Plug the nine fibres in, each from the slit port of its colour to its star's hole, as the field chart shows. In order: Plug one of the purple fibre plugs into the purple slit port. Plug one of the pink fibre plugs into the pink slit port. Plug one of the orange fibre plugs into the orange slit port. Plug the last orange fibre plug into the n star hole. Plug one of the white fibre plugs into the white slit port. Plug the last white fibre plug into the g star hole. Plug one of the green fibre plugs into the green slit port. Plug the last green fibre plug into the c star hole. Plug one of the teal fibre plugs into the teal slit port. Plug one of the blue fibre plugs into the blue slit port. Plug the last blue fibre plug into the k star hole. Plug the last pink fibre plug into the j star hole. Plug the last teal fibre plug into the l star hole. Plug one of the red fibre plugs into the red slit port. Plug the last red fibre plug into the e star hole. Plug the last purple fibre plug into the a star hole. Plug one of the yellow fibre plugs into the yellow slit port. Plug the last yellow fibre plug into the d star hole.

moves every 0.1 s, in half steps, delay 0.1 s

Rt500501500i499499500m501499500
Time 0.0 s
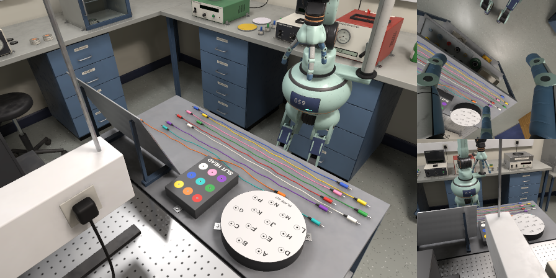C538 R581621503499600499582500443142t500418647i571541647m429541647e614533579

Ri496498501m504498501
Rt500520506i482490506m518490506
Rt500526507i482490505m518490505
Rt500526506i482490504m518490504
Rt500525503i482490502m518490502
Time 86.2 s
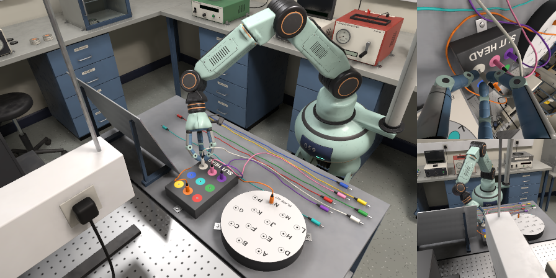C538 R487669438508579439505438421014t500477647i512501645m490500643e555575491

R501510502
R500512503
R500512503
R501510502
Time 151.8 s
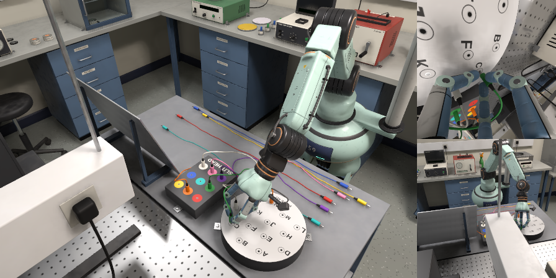C538 R509670380445579473427439468014t500477647i510500644m489500643e581574459

R503512500
R502510499
hold
hold
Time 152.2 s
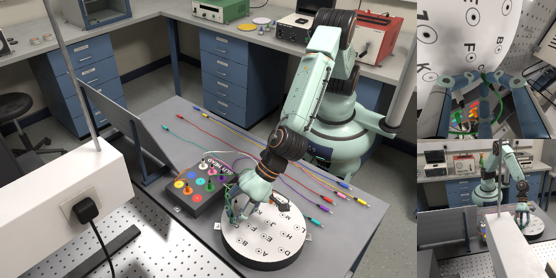C538 R509671380445579473427439468013t500478647i510500644m489501643e581574459

Ri507504499m493504499
Rt500499499
Ri507504499m493504499
Ri507504499m493504499
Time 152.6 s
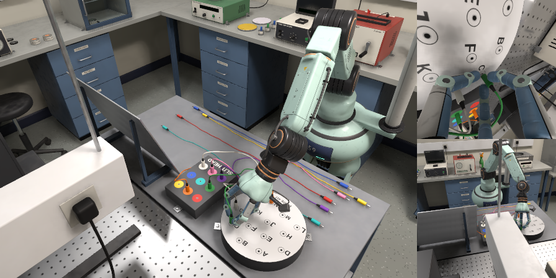C538 R509671380445579473427439468020t500479645i516504643m484504642e581574458

Rt500497501i508505500m492505500
Rt500497502i506503500m494503500
Rt500496503i503502501m497502501
Rt500496504
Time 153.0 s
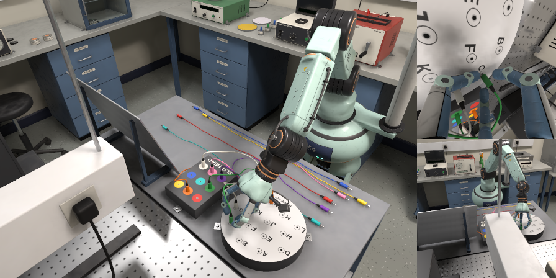C538 R509671380445579473427439468031t500478646i523508642m477508642e581574458

Rt500495504
hold
Rt500493502
R497506500t500492501
Rt500491500
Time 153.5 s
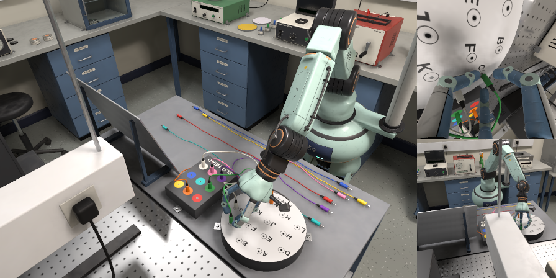C538 R509671380446579473427439468031t500478647i523508643m477508642e581574459

Rt500491499
hold
Rt500496501i502506504m497506504
R496500501507500490500t500500502i500505504m499505505
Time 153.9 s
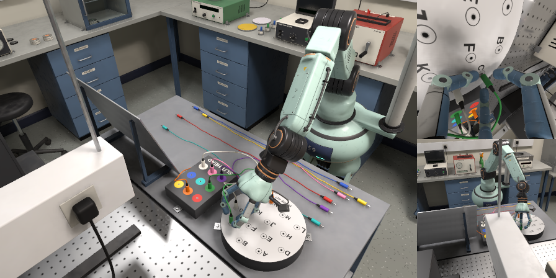C538 R509671380445579473427439468033t500476644i523509644m477509643e581574458

R492498499516500474500i499504503m500504504
R489496495519500462500t500501502i496500501m503501502
R490494493520500456500i496498500m505498500
R494494492519498462500t500502499i497498499m503499499
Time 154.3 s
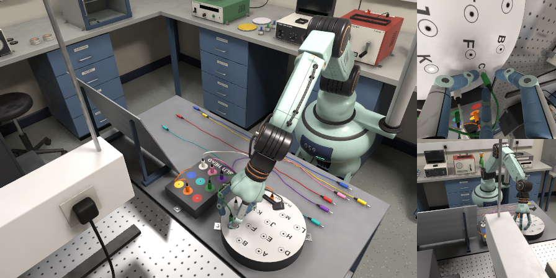C538 R508670379467593485415463462033t500477647i521512647m478513647e575581455

R498496497511498477500t500501500i498499500m503498500
hold
hold
hold
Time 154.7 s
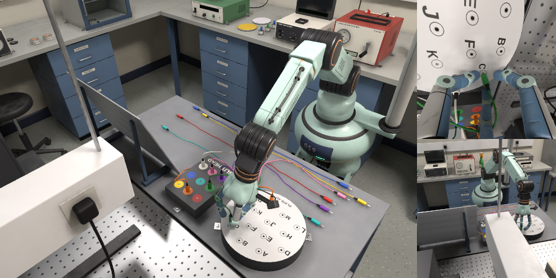C538 R508670379476597489412474459029t500478647i519511647m480511647e572585453

hold
Rt500504500i497498500m504498500
R498502501t500506500i495497500m505497500
Rt500506500m505497500
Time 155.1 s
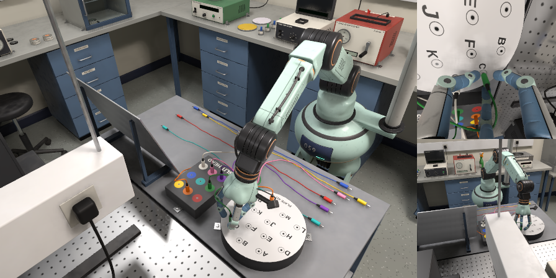C538 R508670379476597489412474459023t500481647i517510647m483510647e572585453

Rt500506500i495497500m505497500
Rt500506500i495497500m505497500
Rt500506500i495497500m505497500
Rt500500499i495497499m506497499
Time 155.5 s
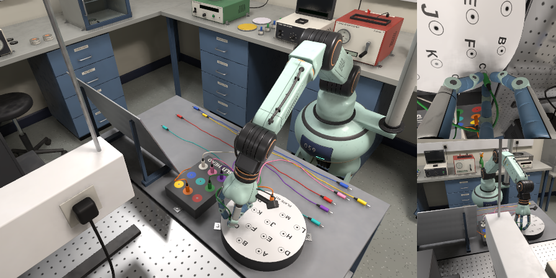C538 R508670379476597489412474459011t500487648i512507647m488506647e572585453

Rm506497499
Rt500513494i487492492m514492492
R500502500t500524488i475486482m525486481
R502506499t500530481i467482471m532482470
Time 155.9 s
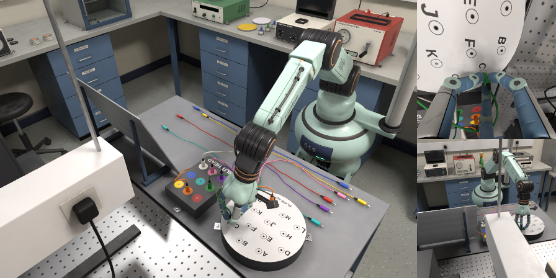C538 R507670379476597489412474459007t500488647i510506647m491505647e572585453

R499512498i468481472m531482471
R499516498
R497520500m530481472
R496522498t500526483
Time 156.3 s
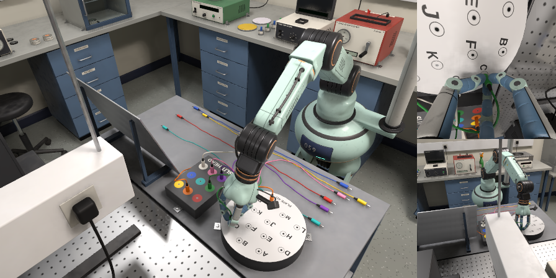C538 R508671379476596489412474459005t500490645i510507646m492506646e572586453

R496524498
R496522498
hold
R496512498
R496508498
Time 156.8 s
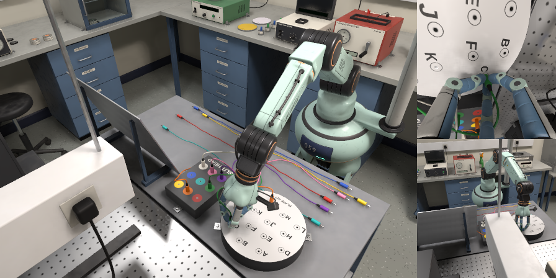C538 R508673379476596489412474459005t500490645i509507646m492506646e572586453

R496506498
hold
hold
Rt500496498i501500498m499500498
Rt500491498i507504500m493504500
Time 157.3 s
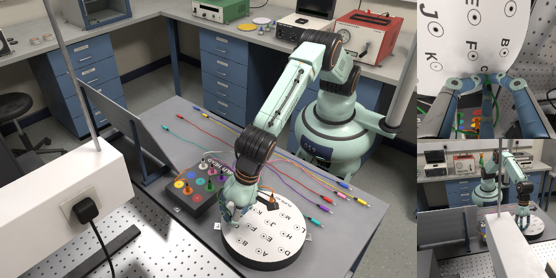C538 R508672379476597489412474459006t500489646i510506646m491506646e572586453

Rt500491497i507504499
R499504498t500490497i507505499m493505499
Rt500489501i503502500m496503500
Rt500490504i499500501m499501501
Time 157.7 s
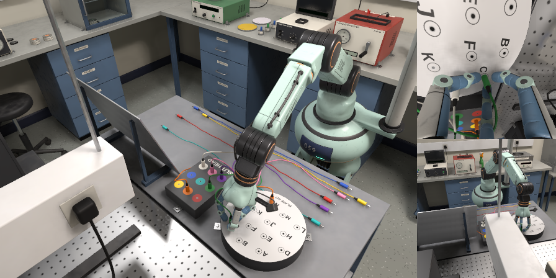C538 R507673379476597489412474459025t500478642i517511645m485510645e571586452

Rt500495506m501499501
Rt500503505i497498501
Rt500508503m501499500
Rt500508503
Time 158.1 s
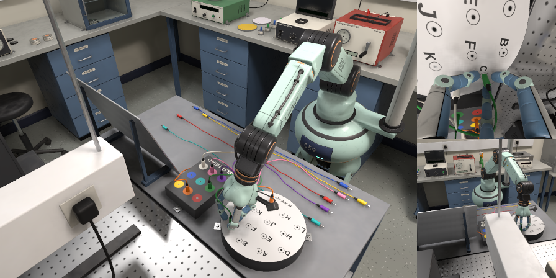C538 R508672379476597489412474459020t500480646i515509646m485510646e572586452

hold
Rt500498501
Rt500490499
R497504500t500491497
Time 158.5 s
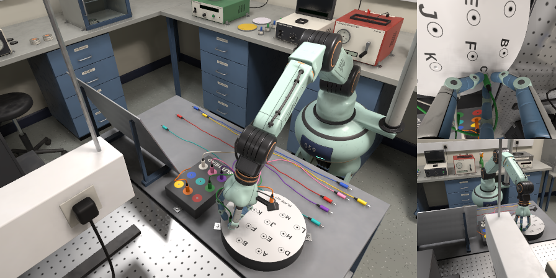C538 R508673379476597489412474459016t500485646i514509646m485510646e572586452

R500482500t500491497
R502456503t500490497
R503428515504496499500t500496500
R499412533510488497500t500500503i501500501
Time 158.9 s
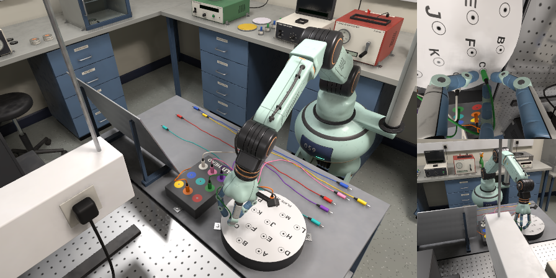C538 R508664380477597490413474458024t500474643i514509646m486509646e573583454

R490426564522478496500m499500501
R484450593531468495500t500503502i501500500
R481478607534462493500
R479496614539460492500m500499500
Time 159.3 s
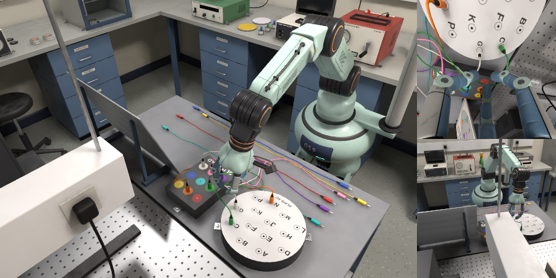C538 R505653399480598504424487437023t500477646i515509647m485509647e573577461

R479506614540460494500
R479508607539460492500
R477510605539460492500
R474512600540460494500
